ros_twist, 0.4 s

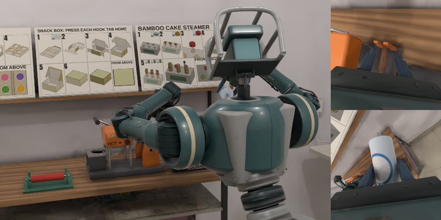R 485 -243 308, 64 11 -76, -43 -77 -47, 51. L 613 48 166, 54 22 -81, -17 -92 -36, 48. Base. Camera -1021 777 582, 88 -43 -19, -44 -90 -2

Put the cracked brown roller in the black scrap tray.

right_twist: {linear: {x: 0.000, y: 0.000, z: 0.000}, angular: {x: 0.00, y: 0.00, z: 0.00}}
right_gripper: {position: 0.042}
left_twist: {linear: {x: 0.003, y: 0.010, z: -0.036}, angular: {x: -0.01, y: 0.00, z: 0.01}}
left_gripper: {position: 0.048}
cmd_vel: {linear: {x: 0.000, y: 0.000}, angular: {z: 0.000}}
